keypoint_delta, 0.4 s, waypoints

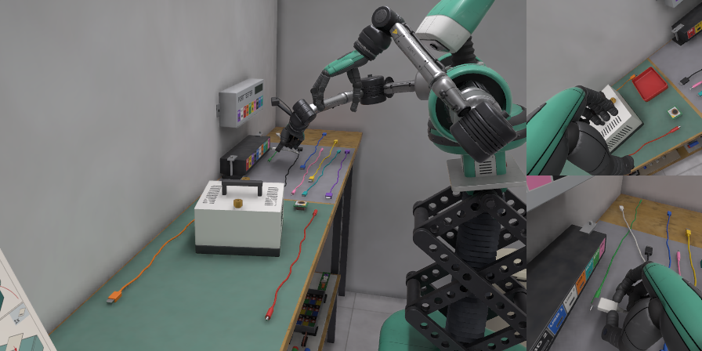R 56 491 1825, -46 88 11, 24 1 97, 4, tips 18 33 106, 18 60 109, 6 45 63, -10 42 56, -22 42 51. L 181 231 1286, 0 100 0, 97 0 -26, 61, tips 15 -9 125, 21 -85 126, 4 -85 125, -12 -86 122, -27 -87 110. Base. Camera 538, 0 30 95, 100 -1 0

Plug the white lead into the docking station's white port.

R483515503501500510501500501t501510496i502490495m500499500r500500500l500500501 L500500500504500499495500501t500500500i500501500m500500500r500500500l500500500 B500500500
